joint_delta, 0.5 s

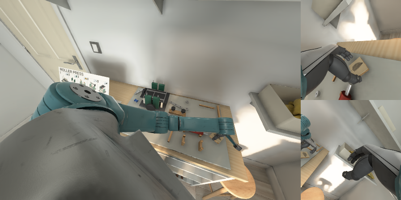R joints 4 51 12 131 60 -58 5, 449 -291 1183, 43 20 -88, 80 37 47, 40, tips 15 19 124, 24 74 126, 6 74 125. L joints 42 0 -50 67 3 -67 47, 553 11 926, 0 0 -100, -100 4 0, 69, tips 15 -5 125, 24 -89 125, 7 -89 125. Torso joints 446. Base. Head 51 47. Camera 79 62 1502, 43 53 -73, 78 -62 0

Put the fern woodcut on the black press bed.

R500500500500500500500499t500499500i500500500m500499500 L494493497466491533505493t500495500i500505500m500505500 B500500500
